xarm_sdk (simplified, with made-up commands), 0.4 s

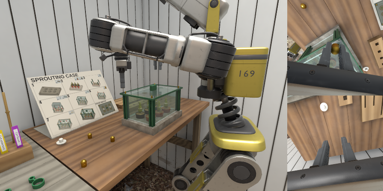R 349 -431 1062, 0 0 -100, 94 -34 0, 29. L 425 -11 1015, 0 0 -100, 43 -90 0, 18. Base. Camera 86 687 1156, 31 -92 -25, -95 -31 -2
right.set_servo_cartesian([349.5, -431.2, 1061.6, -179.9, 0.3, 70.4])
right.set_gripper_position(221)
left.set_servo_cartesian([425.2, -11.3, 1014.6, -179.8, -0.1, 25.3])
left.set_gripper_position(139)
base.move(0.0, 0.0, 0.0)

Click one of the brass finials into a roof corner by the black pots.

right.set_servo_cartesian([349.6, -430.8, 1061.7, -179.8, 0.2, 70.4])
left.set_servo_cartesian([419.6, -25.1, 1007.5, -179.8, 0.1, 25.3])
left.set_gripper_position(73)
base.move(0.1, 0.0, 0.0)
